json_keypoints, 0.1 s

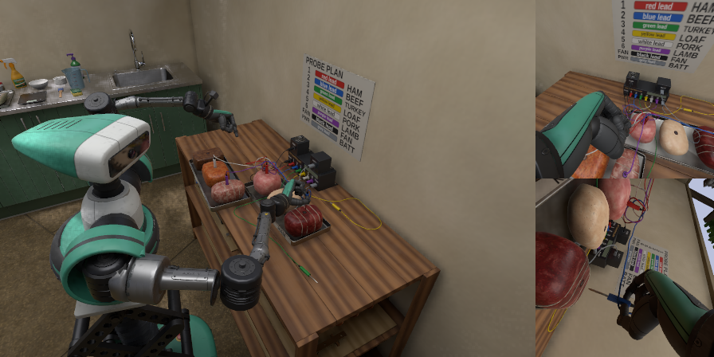R 663 68 178, 96 -4 -28, 8 99 14, 1, tips 17 35 106, 18 56 109, 7 46 61, -10 44 55, -22 42 50. L 467 392 301, 39 -44 -81, -71 -70 4, 0, tips 21 -44 80, 17 -47 124, 6 -43 74, -10 -40 66, -22 -38 60. Base. Camera 239 -770 905, 24 78 -57, 95 -30 0
{"right": {"points": [547.8, 72.9, 210.7, 662.2, 57.6, 176.2, 663.9, 78.2, 179.1], "thumb": [16.7, 34.9, 106.5], "index": [18.4, 55.9, 108.5], "middle": [6.7, 45.6, 61.2], "ring": [-9.9, 43.7, 55.0], "little": [-21.9, 42.4, 50.4]}, "left": {"points": [419.9, 445.1, 398.0, 459.5, 385.3, 301.3, 473.7, 399.4, 300.5], "thumb": [20.9, -44.4, 80.1], "index": [17.3, -47.1, 124.3], "middle": [6.3, -43.4, 74.1], "ring": [-10.0, -40.4, 66.3], "little": [-22.0, -38.5, 59.6]}, "base": [0.0, 0.0, 0.000]}

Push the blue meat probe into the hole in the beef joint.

{"right": {"points": [548.4, 78.2, 204.3, 662.9, 63.3, 169.9, 664.5, 83.1, 172.6], "thumb": [19.1, 49.0, 99.3], "index": [21.5, 42.4, 100.3], "middle": [6.7, 45.6, 62.2], "ring": [-10.0, 43.8, 55.2], "little": [-21.4, 42.4, 50.8]}, "left": {"points": [419.8, 445.1, 398.0, 459.4, 385.4, 301.2, 473.6, 399.4, 300.4], "thumb": [20.9, -44.5, 80.0], "index": [17.0, -48.1, 124.9], "middle": [6.5, -43.2, 74.0], "ring": [-10.2, -40.7, 66.5], "little": [-21.9, -38.5, 59.5]}}
